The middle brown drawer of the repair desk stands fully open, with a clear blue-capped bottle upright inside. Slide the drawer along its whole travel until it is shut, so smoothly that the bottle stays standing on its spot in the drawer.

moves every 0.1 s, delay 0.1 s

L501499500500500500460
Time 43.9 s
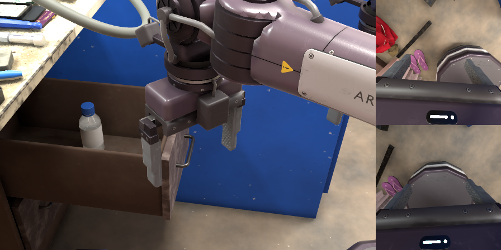C537 R572600391500600500582500557110e659546369 L506599358500600500582500557110e570545295

R501499501 L500500507502499501460
R502499504500501500500 L499500518505499503460
R503500507501502500500 L499500530509498505500
R503499510501503500500 L499499540512496506500
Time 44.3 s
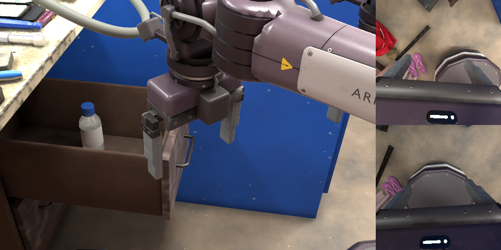C537 R572600392500600500583500556110e659546369 L505599364497600505581499558102e569545295

R503499512501503500500 L500498546513496507460
R504499512501504500500 L500496548514496509460
R505499513501504500500 L500494547514495510460
R505499513501504500500 L500492545514495510460
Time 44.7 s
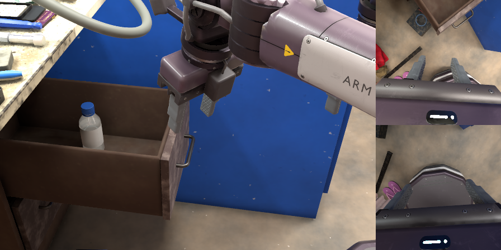C537 R573599397500600501585499552110e659546370 L505598382487597522578497562051e565546296

R504499513501504500500 L500490542514495510463
R505499514501504500500 L501489538513495510500
R505499513501503500500 L501487534512495511500
R505499513501503500500 L502486530511495511500
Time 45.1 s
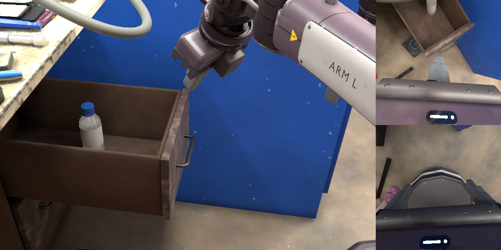C537 R576599404501600503589498546110e660546370 L505594402469586540573495568000e554546295

R505498512501504500500 L502485526511495512500
R505498511501504500500 L502484523511495513500
R505499509501503500500 L503482519510495513500
R504499507501502500500 L503481516510495513500
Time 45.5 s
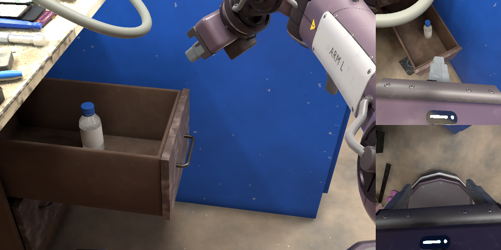C537 R577599408501600504591498542110e660546370 L506588413453573550569495572000e543546299

R502499504 L503480513509495514500
R501499502 L504480509508496513500
L504482506507496511500
L504486503505497509500
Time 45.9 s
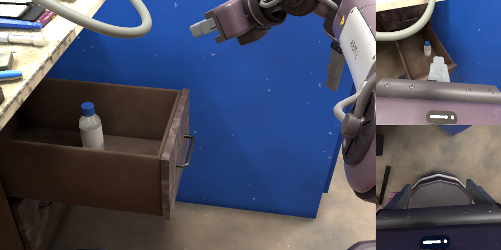C537 R578599411501600504591497540110e660546371 L508579419435553555564498577000e543546305

L503491501503498506500
hold
hold
hold
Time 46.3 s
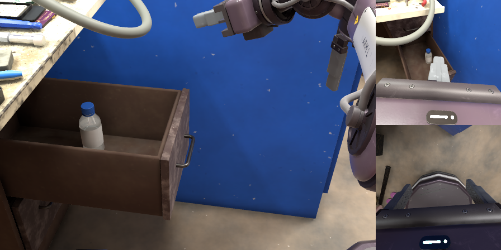C537 R579599411501600504591497540110e660546371 L509576420430546555562500578000e544547308

hold
hold
L501499499
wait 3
R500501499 L500500499
R500504499e499505500 L500504499e499504500
R500509500e499510500 L500509499e499510500
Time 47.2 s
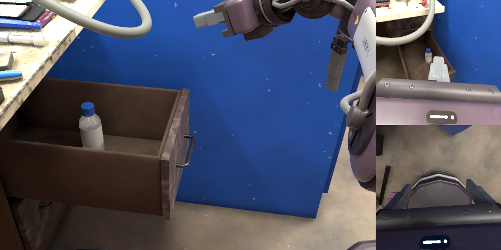C537 R578599411501600505591497540110e660546371 L509576420430546555562500578000e544547307

R500513500e499515500 L501513500e499515500
R500517500e499518500 L500516500e499518500
R501520499e499520500 L500520499e500520500
R501524499e499521499 L500524499e501520499
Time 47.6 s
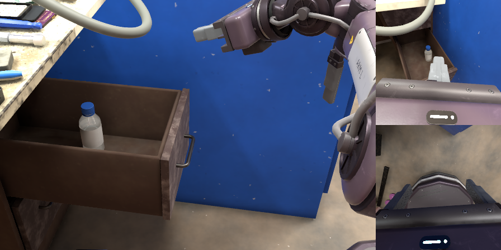C537 R578606411501600505591497540110e660552371 L509583420430546555562500578000e544553308

R500525499e499520499 L501524499e501520500
R500521500e499520500 L501521500e500520500
R500518500e499520500 L501519500e500520500
R500519499e499520500 L500519500e500520500
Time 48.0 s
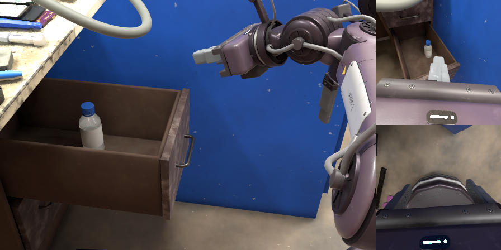C537 R578617411501600505591497540110e660561370 L509594420430546555562500578000e544562307

R500518499e499520500 L500518499e499520500
R501519500e499520500 L500518499e499520500
R501520500e499520500 L500520500e500520500
R500520499e499520500 L500519500e500520500
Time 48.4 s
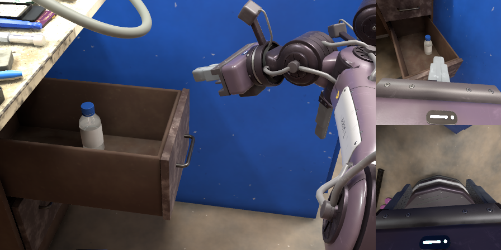C537 R578624411501600505591497540110e660570370 L509601419430546555562500578000e544571307

R500518499e499520500 L501518499e500520500
R500519500e499520500 L501519499e500520500
R500519500e499520500 L500519500e500520500
R500520500e499520500 L500520500e500520500
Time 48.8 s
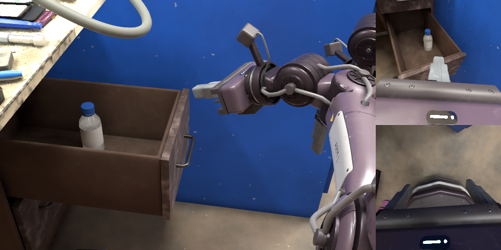C537 R578633411501600505591497540110e660579370 L509610419430546555562500578000e544579307

R500519500e499520500 L500519499e500520500
R500519499e499520500 L501519499e500520500
R500519499e499520500 L500519500e500520500
R501519500e500520500 L500519500e500520500
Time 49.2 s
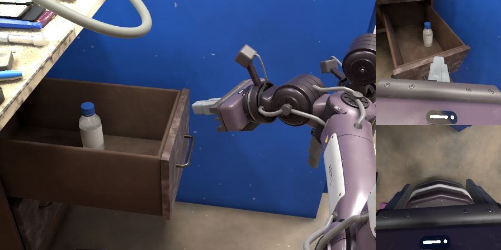C537 R578643411501600505591497540110e660588370 L509621419430546555562500578000e544588307

R501519500e500520500 L500518500e499520500
R500519499e499520500 L501519500e499520500
R500519499e499520500 L501519499e500520500
R500519500e499520500 L500519499e500520499
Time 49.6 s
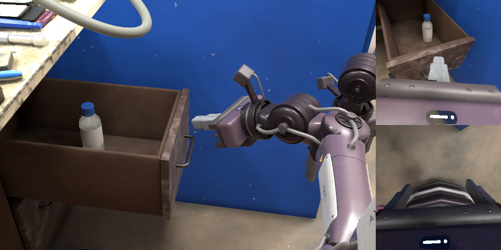C537 R578651411501600504591497540110e660597370 L509628420430546555562500578000e544597308

R500519500e499520500 L500519500e500520500
R500519500e499520500 L500518500e500520500
R500516500e499520501 L500516500e500520500
R500512500e500519501 L500512499e499519500
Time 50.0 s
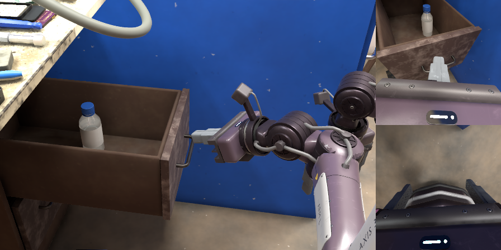C537 R578661411501600504591497540110e660606370 L509638420430546555562500578000e544606308

R500507500e500512500 L501507499e499512500
R501503499 Le500504500
L500500500
hold
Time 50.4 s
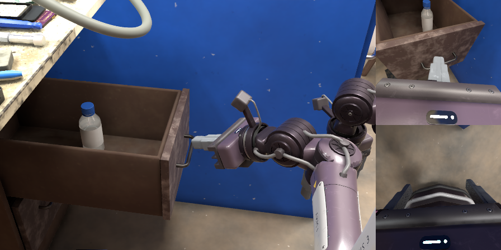C537 R579664410501600505591497540110e660611371 L509641419430546555562500578000e544612307

R500500500
hold
R500500500
L497500500
L493500501
L490499501
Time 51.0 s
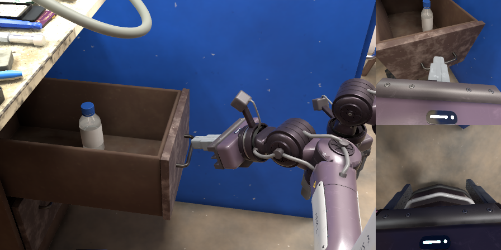C537 R579664411501600505591497540110e660611371 L508641420430546555562500578000e544611308

L490499501
L490499502
L489499502
L489499502
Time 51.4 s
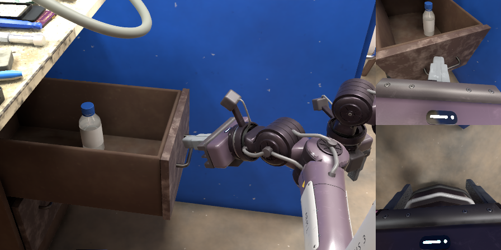C537 R578664411501600505591497540110e660611371 L504641420430546555562500578000e542611308

L488500501
L485500502
L483500502
L479499503
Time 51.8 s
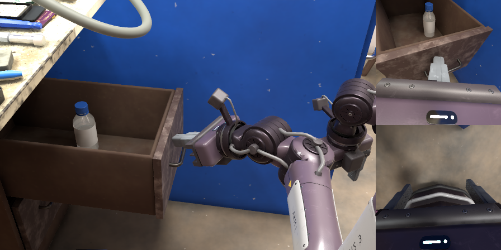C537 R579664411501600505591497540110e660611371 L498641422430546555562500578000e539611308

L475499504
L471499504
L469499504
L467499505
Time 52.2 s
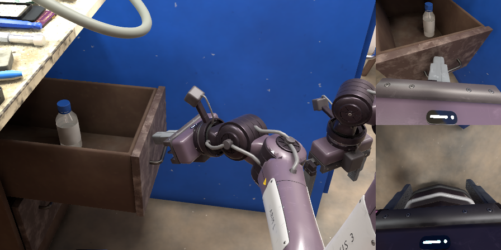C537 R578664411501600504591497540110e660611371 L488641424431546555562500578000e535610309

L467499505
L466499505e485495506
L466498505
L466498505
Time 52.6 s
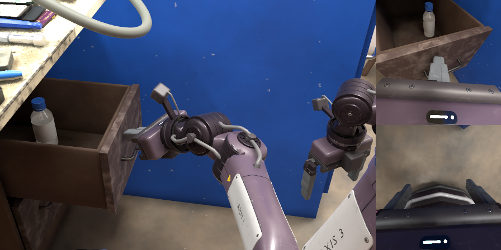C537 R578664411501600505591497540110e660611371 L473641426430546555562500578000e530608311

L466498506
L466498506
L467499505
L467499505
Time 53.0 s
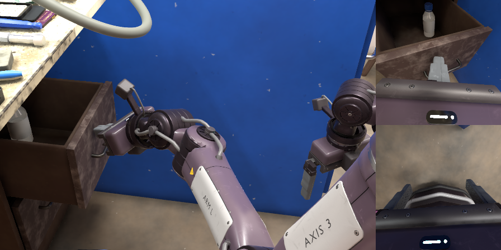C537 R578664411501600505591497540110e660611371 L457641429430546555562500578000e525606316

L466499505
L467499505
L470498505
L473498504
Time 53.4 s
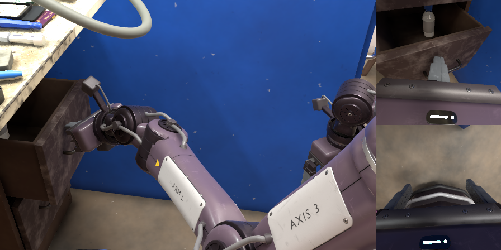C537 R578664411501600505591497540110e660611371 L444641432430546555562500578000e520602322

L475498504
L477498503
L480498503
L483499502
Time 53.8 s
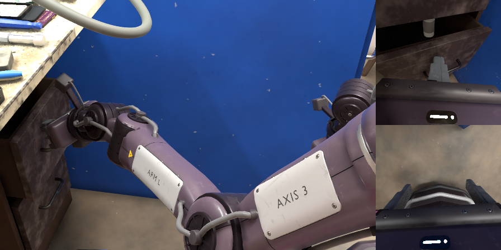C537 R578664411501600505591497540110e660611371 L431641434430546555562500578000e516598329

L486499502
L489499502
L491499501
L492498501
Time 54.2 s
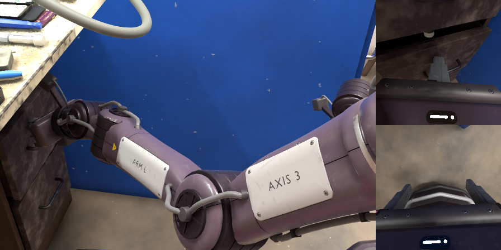C537 R578664411501600505591497540110e660611371 L424641436430546555562500578000e513594333

L493498501
L495498501
L495498501
hold
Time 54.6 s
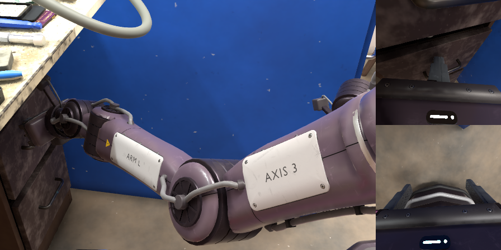C537 R579664411501600505591497540110e660611371 L421641436430546555562500578000e512592336

hold
L503498499
L513499497500500501540
L529499495500501501540
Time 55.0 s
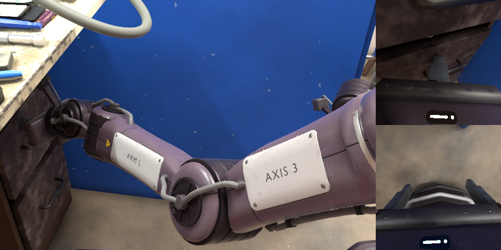C537 R578664411501600504591497540110e660611371 L422641436430546555562500579000e512592335

L538499493500500500540
L542499493500500500540e514516475
L543499493500500501540
L540500493500500500540
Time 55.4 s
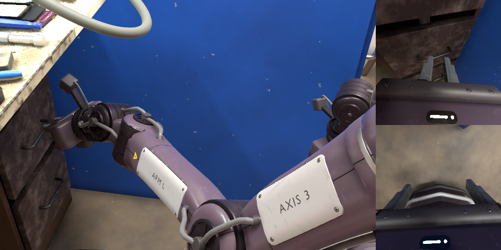C537 R578664411501600505591497540110e660611371 L434641434430546555562500578021e518600325

L535500494500500500540
L525499496501500500540
L516499498500500500539
L508499499
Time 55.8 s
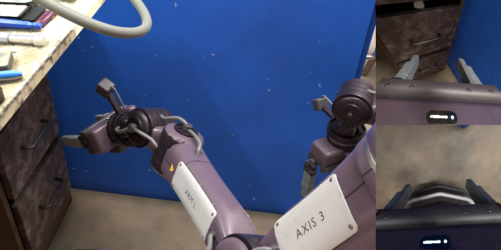C537 R579664411501600505591497540110e660611371 L451641430431545556562500578085e523604317

hold
hold
hold
hold
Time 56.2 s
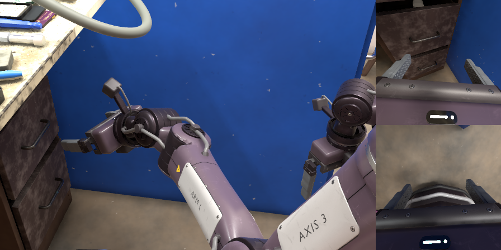C537 R578664411501600505591497540110e660611371 L453641430431546555562500578110e524605317

hold
hold
hold
hold
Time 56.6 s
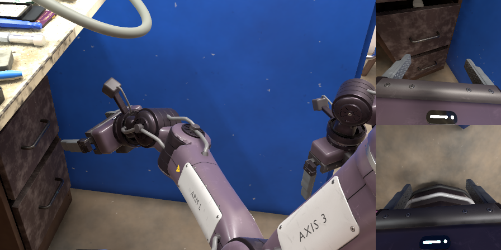C537 R578664411501600505591497540110e660611371 L453641430431546555562500578110e524605317

hold
hold
hold
hold
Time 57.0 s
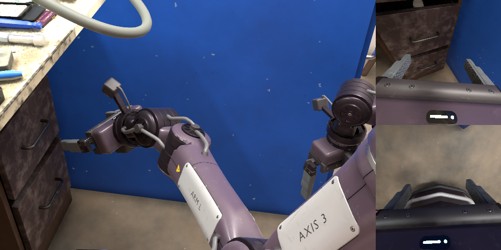C537 R578664411501600505591497540110e660611371 L453641430431546555562500578110e524605317

done
